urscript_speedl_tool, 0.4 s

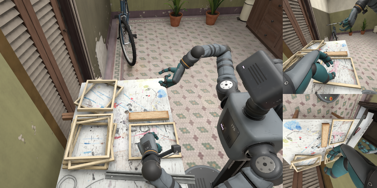R 91 640 746, -90 33 30, 7 77 -64, 32, tips 15 24 124, 24 70 126, 6 70 125, -10 40 66, -21 39 60. L 52 726 408, 36 85 39, 45 21 -87, 25, tips 15 -26 125, 24 -67 125, 6 -66 125, -10 -40 66, -22 -39 60. Camera 896, -2 72 70, 100 2 0

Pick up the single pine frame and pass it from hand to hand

speedl(in_tool([-0.036, 0.111, 0.042, -0.61, 0.44, 1.11]), a=5) # right
rq_move(171) # right
set_thumb([0.000, 0.000, 0.000]) # right
set_index([0.000, 0.000, 0.000]) # right
set_middle([0.000, 0.000, 0.000]) # right
set_ring([0.000, 0.000, 0.000]) # right
set_little([0.000, 0.000, 0.000]) # right
speedl(in_tool([-0.070, 0.015, 0.139, -0.36, -0.60, 0.52]), a=5) # left
rq_move(189) # left
set_thumb([0.000, 0.000, 0.000]) # left
set_index([0.000, 0.000, 0.000]) # left
set_middle([0.000, 0.000, 0.000]) # left
set_ring([0.000, 0.000, 0.000]) # left
set_little([0.000, 0.000, 0.000]) # left
